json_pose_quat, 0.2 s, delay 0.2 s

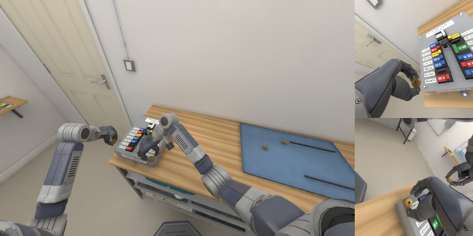R 439 119 104, 0 0 -100, -30 96 0, 37, tips 15 21 124, 23 72 125, 6 73 126, -10 40 66, -21 39 59. L 515 325 143, 0 0 -100, -100 1 0, 17, tips 14 -31 124, 24 -64 126, 7 -64 125, -10 -43 56, -22 -42 51. Base. Head -3 43. Camera 117 -2 671, 73 -4 -68, -5 -100 0
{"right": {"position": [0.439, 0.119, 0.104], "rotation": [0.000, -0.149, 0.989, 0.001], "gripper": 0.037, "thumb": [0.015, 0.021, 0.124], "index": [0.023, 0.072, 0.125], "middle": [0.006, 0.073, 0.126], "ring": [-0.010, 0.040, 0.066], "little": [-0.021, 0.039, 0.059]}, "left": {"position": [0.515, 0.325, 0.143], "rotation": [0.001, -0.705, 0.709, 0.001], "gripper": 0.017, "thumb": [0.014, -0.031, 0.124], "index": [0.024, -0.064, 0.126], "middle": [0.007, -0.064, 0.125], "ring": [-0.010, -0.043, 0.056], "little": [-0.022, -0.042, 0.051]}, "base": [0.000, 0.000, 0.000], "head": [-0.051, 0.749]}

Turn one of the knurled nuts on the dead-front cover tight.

{"right": {"position": [0.439, 0.119, 0.095], "rotation": [-0.001, -0.252, 0.968, 0.000], "gripper": 0.036, "middle": [0.006, 0.073, 0.125], "little": [-0.022, 0.039, 0.059]}, "left": {"position": [0.515, 0.325, 0.144], "gripper": 0.002, "thumb": [0.016, -0.043, 0.120], "index": [0.023, -0.056, 0.123], "middle": [0.007, -0.058, 0.123], "ring": [-0.010, -0.042, 0.056]}, "base": [0.000, 0.000, -0.001]}
